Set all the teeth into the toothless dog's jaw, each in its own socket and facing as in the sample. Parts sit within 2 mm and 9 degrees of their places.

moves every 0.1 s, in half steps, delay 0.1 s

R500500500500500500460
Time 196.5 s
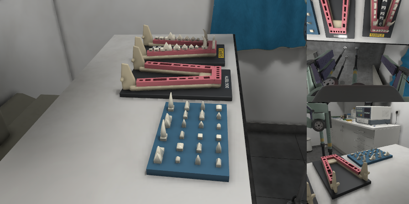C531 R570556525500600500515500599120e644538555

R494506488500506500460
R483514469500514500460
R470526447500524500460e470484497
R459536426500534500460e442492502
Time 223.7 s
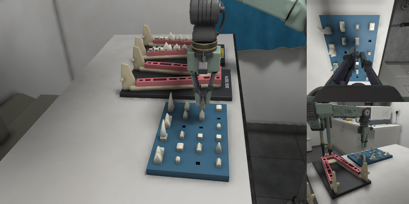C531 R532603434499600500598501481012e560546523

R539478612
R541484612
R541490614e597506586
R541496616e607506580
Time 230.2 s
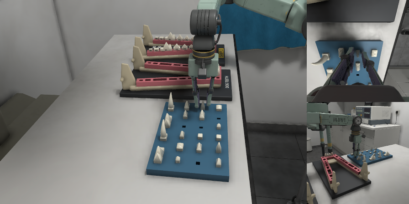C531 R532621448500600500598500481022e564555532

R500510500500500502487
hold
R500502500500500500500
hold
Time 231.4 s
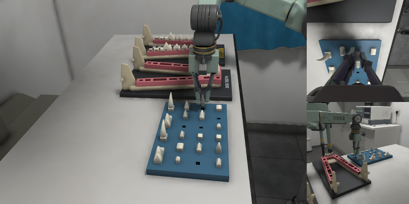C531 R533612448500600500598500481012e566550532

R531444579
R540460604
R542472610
R544482608e601522570
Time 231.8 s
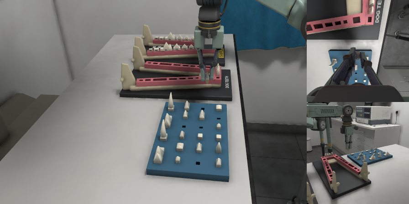C531 R540602467499600500598501481012e584548547

R544486610
R545490614
R544494610
R540502600e607520532
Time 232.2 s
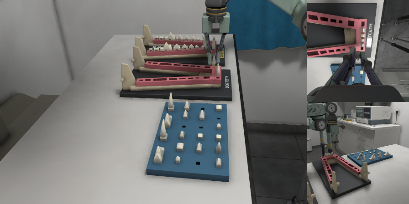C531 R549600490499600500598501481012e607554558

R533508583e599494518
R522516557e572490509
R513518537e542502506
R505514516e516506503
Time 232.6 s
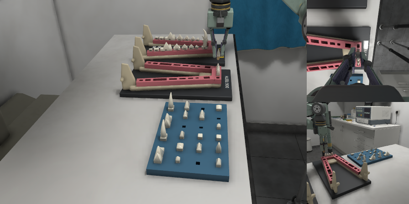C531 R554602503500600500598500481012e623555561

hold
hold
hold
R498518500
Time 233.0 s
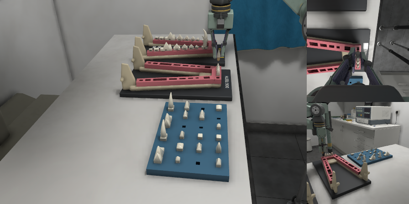C531 R555603504500600500598500481012e623555561

R498534500
R500540500
R500534500
R500526500
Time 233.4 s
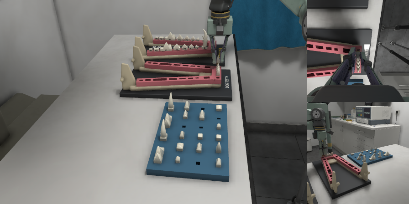C531 R554610504500600500598500481012e623558562

R500518500
R502514500
R502512500
hold
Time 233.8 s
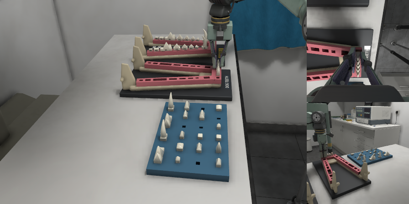C531 R555614504500600500598500481012e623560562

R500502500
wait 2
R500500500500500500510
R500500500500500500509
hold
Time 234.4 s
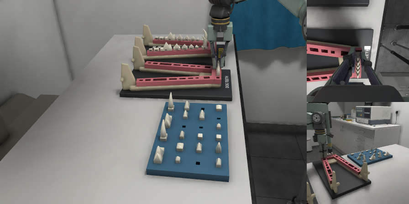C531 R555614504500600500598500481015e623560562

hold
R500488500
R500466500
R497444486
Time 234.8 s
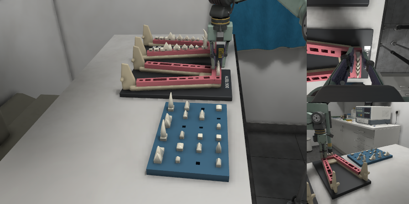C531 R555612504500600500598500481022e624558562

R494428462
R487434429
R482454403
R479474383
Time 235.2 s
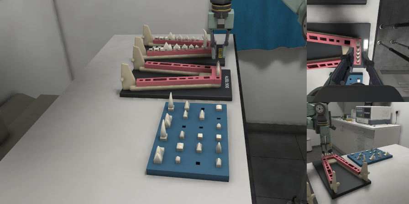C531 R553599494500600500598500481022e612548558

R477486373
R477496371e380468439
R477504373e374498437
R477510375e379502425
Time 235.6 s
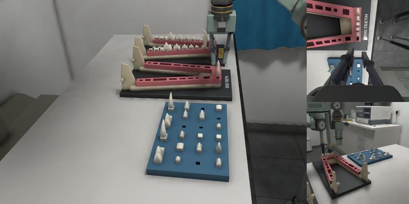C531 R548596468500600501598500481022e587542546

R477514373e383508417
R477516373e386518405
R477520375e400516402
R477524377
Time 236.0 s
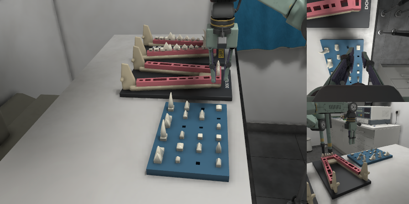C531 R544599445500600501598500481022e568543531

R477526377
R477532377
R477536377
R478538391
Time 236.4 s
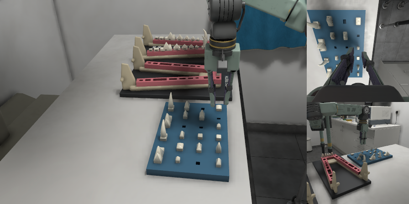C531 R539605416500600501598500481022e550544502

R480540403
R485540429
R490538454
R493528478
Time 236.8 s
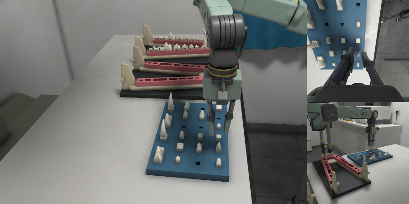C531 R536613398500600501598500481022e544548487

R496514492
hold
hold
hold
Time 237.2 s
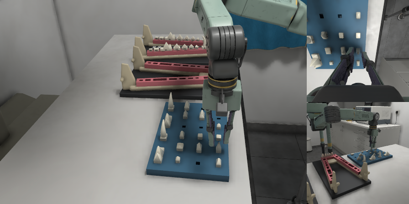C531 R535615396500600500598500481022e544549486

R500518502
R500534502
R500536500
R500526500
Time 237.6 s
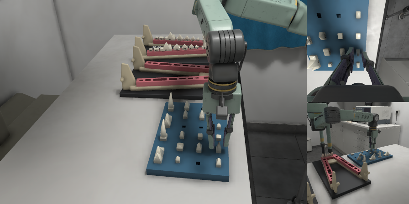C531 R535620396500600500598500481022e543551486

R500518500
R500510500500500500487
R500504500
hold
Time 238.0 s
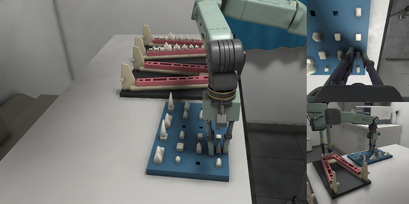C531 R535623396500600500598500481017e543552486

hold
R500500500
R500500500500500500496
R500498500500500500504
R500484500
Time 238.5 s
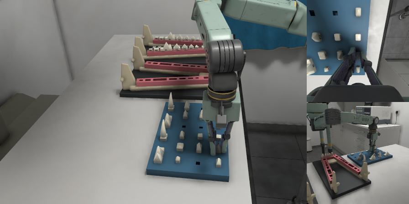C531 R535623396500600500598500481012e543552486

R500466500
R500440502
R502424510
R508432548
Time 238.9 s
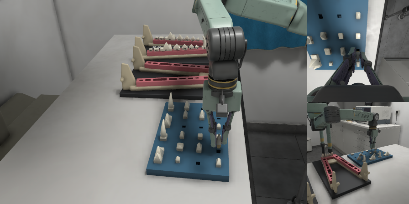C531 R535612397500600500598500481012e545547487

R514450589
R519468615
R521478621
R523484621e551504614
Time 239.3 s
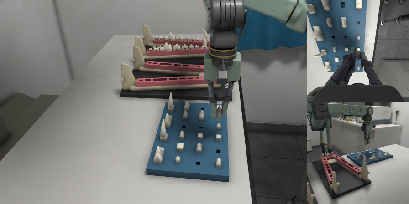C531 R539604418499600499598501481012e552543508

R521486621
R521488621
R521490621
R523494625
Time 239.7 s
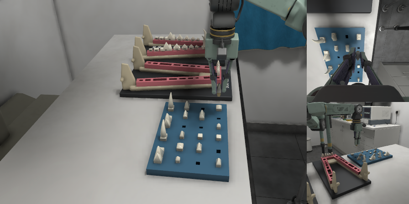C531 R543601443499600500598501481012e567545531

R521496621
R521498621
R521500619
R520506607
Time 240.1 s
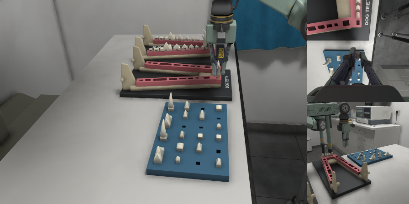C531 R548600468499600500598500481012e587550549

R516510591
R511514563
R506516540
R503514520
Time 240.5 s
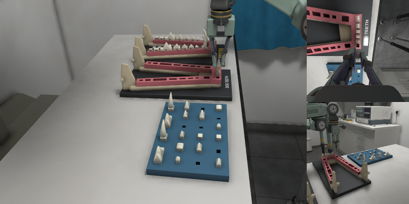C531 R550602482500600500598500481012e600556556

hold
hold
hold
R498518500
R498534502
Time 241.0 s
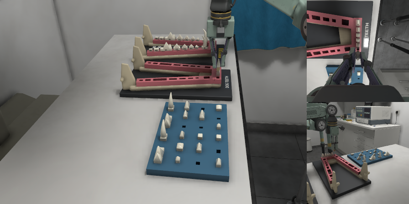C531 R550603483500600500598500481012e601557557

R500542502
R500534500
R500526498
R500518500
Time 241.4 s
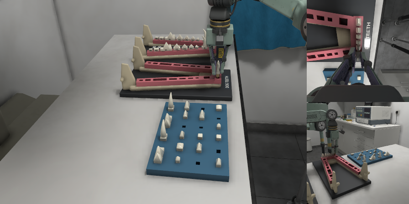C531 R550611483500600500598500481012e601560557

R500514500
R500512500
R500508500
hold
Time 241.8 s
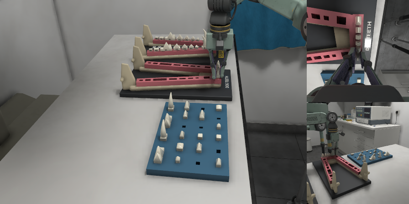C531 R550614483500600500598500481012e601561558

hold
R500500500
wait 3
R500500500500500500510
hold
hold
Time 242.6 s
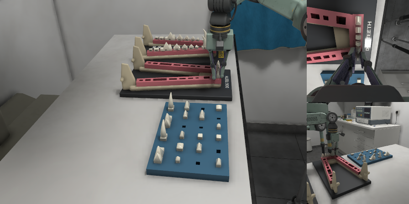C531 R551614483500600500598500481013e601561558

hold
R500492500
R500474500
R500454492
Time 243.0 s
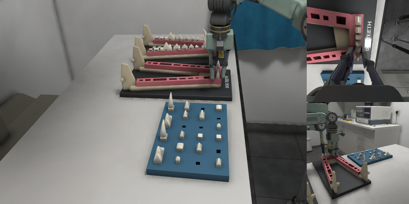C531 R551613483500600500598500481023e601560558

R497438476
R492442450500500500497
R485468415
R480494393
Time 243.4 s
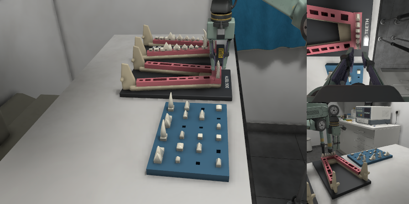C531 R549601476500600500598500481020e591552552

R481512385
R481520385
R481526383
R481530387
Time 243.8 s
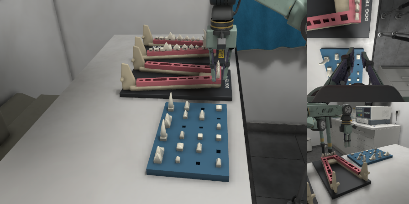C531 R545604452500600501598500481020e570547535

R483534389
R482538397
R484540405
R487538427
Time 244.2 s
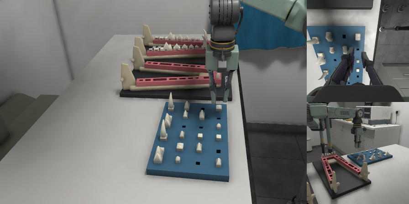C531 R542611430500600501598500481020e555547516

R492534454
R495526476
R498516490
hold
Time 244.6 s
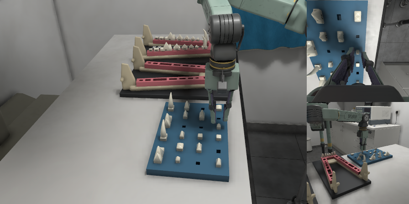C531 R540617421500600500598500481020e551549510

hold
hold
R498512500
R498524500
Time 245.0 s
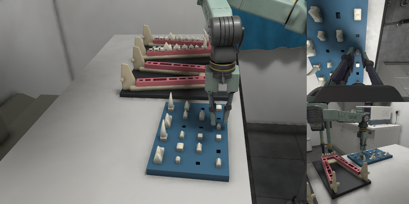C531 R540617421500600500598500481020e551550510

R498526500
R500520500
R500512500
R500506500500500500488
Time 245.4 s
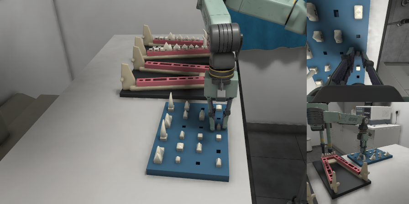C531 R540622421500600500598500481020e550552510

R500504500
hold
hold
hold
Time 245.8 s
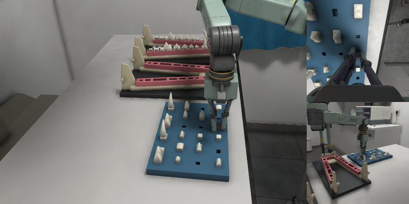C531 R540623421500600500598500481011e550552510

hold
R500498502500500500497
R500484502500500500497
R500466500500500500497
R500440502
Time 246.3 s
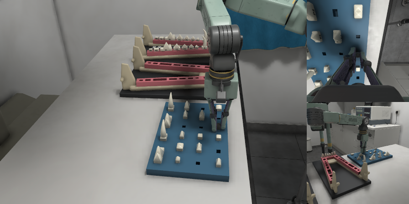C531 R540621421500600500598500481010e551550510

R500424510500496500500
R498434548500478500500
R496454590500458500497e545508582
R495474616500446498497e556528602
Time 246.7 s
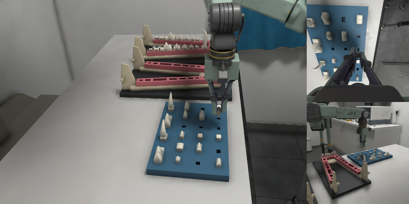C531 R540607427499600500600501491010e557547519

R495484620500444498497e562534599
R497488622502442500497e570534595
R497492622502442500497
R497496622502442500497
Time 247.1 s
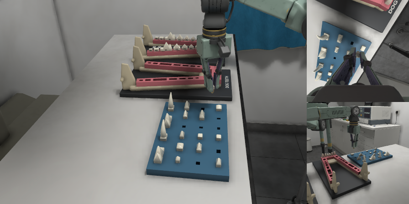C531 R539604453499600500595501532010e572554539

R495498622502444500497e589512570
R495500624502442500500e595506564
R497500622502442498500e598488552
R497504620500442500497e594500544
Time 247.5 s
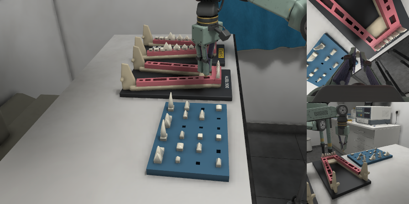C531 R538603478500600499574501567010e591557553

R495506620502444500500e589504538
R496510610502450500497e577502527
R496514592502456500500e559506518
R497516564502468500500
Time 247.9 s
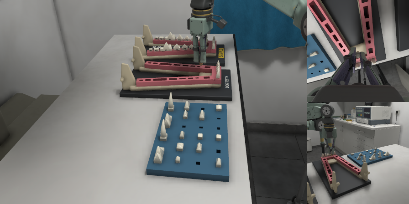C531 R537605502500600500545500589010e608558559

R498518540500480500497
R499512518
R500506506
R500500500502498500500
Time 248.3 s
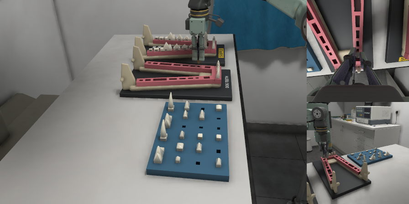C531 R537607509500600499533501594010e611561560

hold
R500500498500500500500
R500502498
R498514498
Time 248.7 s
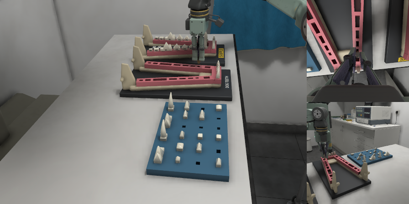C531 R537607509500600500533500594010e610560560

R498528498
R498528498
R500520498
R500514500
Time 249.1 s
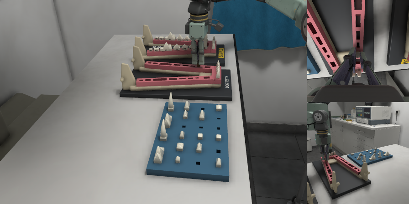C531 R537612509500600500533500594010e610563561

R500512500
R500508500
hold
hold
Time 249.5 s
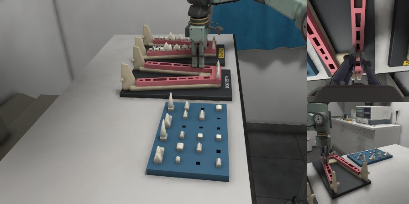C531 R537614509500600500533500594010e610564561

R500502500500500500510
hold
hold
hold
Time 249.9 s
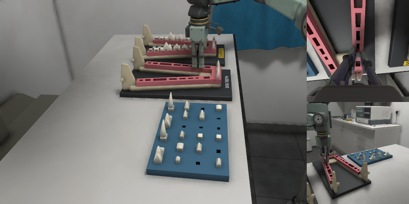C531 R537614509500600500533500594020e610564561

R500486500
R500466500
R497446486500504500500
R491436464500512500500
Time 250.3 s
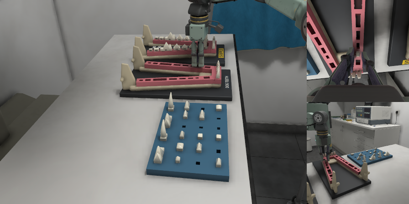C531 R537611509500600500533500594021e610562561

R483444431500524500500
R476466403500534500500
R473486385500540500500
R471496379500542500500
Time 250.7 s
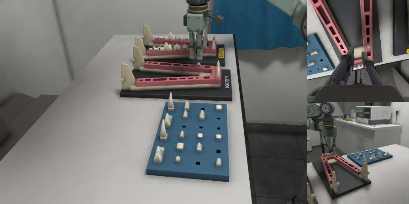C531 R534600496500600500547500588021e600553556

R471500379500542500500
R471504377498542500500
R471506377498542500500
R471506379498542500500e413486420
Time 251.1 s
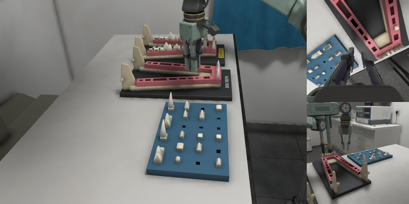C531 R527600467500600501574499568021e576544539

R471508377500542502500e409506414
R471512379500542502500e420508413
R469514379498542502500
R469512377498542502500
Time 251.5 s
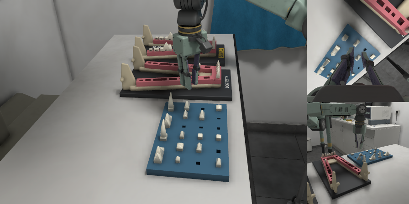C531 R522602445500600501589499546021e562544525

R469514377498544502500
R471516381500542500500
R471520377500542500500
R471522381498542502500
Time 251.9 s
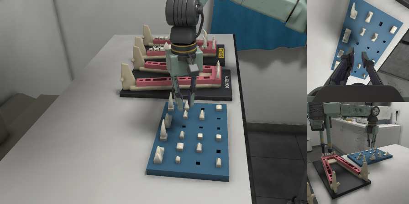C531 R515605416501600501599499513021e548544496

R473524389498538502500
R474524403498534502500
R481524427500526502500
R486524451500518502500
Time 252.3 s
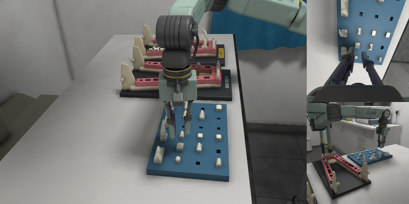C531 R510610394501600500599499487021e544547475

R491518474500510502500
R494510490
hold
hold
